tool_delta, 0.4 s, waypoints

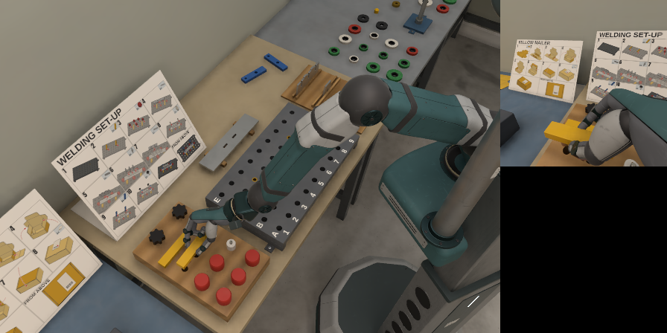R -143 1108 568, -36 76 -54, -83 0 56, 9, tips 15 30 124, 15 64 125, 6 44 64. Base. Camera 2050, 0 80 60, 100 0 0

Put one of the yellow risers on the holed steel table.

R501500499500500500491t503515496i502486495m500501498 B500500471
